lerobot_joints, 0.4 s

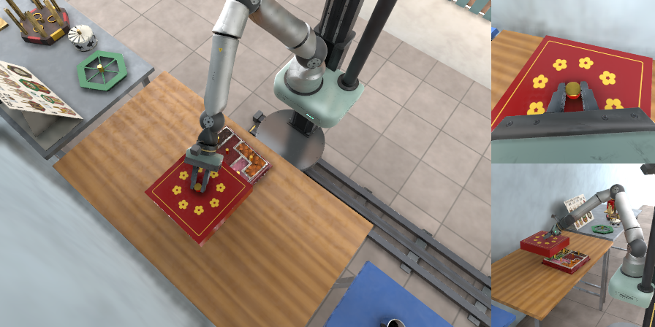R joints 43 38 50 109 -125 3 -91, 685 25 175, 72 30 -63, 39 -92 0, 25. Torso joints 445. Base. Camera 835 353 1141, -30 -25 -92, -65 76 0
{"j1.pos": 42.9, "j2.pos": 38.3, "j3.pos": 49.9, "j4.pos": 108.6, "j5.pos": -124.9, "j6.pos": 2.5, "j7.pos": -90.9, "grip.pos": 23, "t1.pos": 445.0, "forward.pos": 0.0, "left.pos": 0.0, "turn_left.pos": 0.0}

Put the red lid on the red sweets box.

{"j1.pos": 65.4, "j2.pos": 39.8, "j3.pos": 70.8, "j4.pos": 126.4, "j5.pos": -133.2, "j6.pos": 12.9, "j7.pos": -87.3, "grip.pos": 0, "t1.pos": 445.5, "forward.pos": 0.0, "left.pos": 0.1, "turn_left.pos": 0.0}
